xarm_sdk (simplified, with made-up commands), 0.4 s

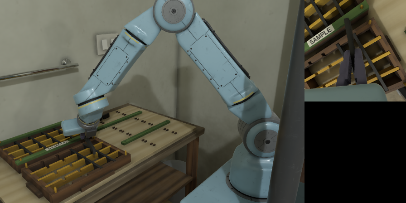R 538 264 101, 55 -20 -81, -34 -94 0, 7. Base. Camera -173 700 500, 64 -69 -33, -73 -68 -1
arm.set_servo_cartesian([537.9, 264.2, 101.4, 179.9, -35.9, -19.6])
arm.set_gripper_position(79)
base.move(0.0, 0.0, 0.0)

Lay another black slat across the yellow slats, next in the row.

arm.set_servo_cartesian([521.2, 340.1, 87.1, 180.4, -35.9, -2.0])
arm.set_gripper_position(0)
base.move(0.0, 0.2, 0.0)
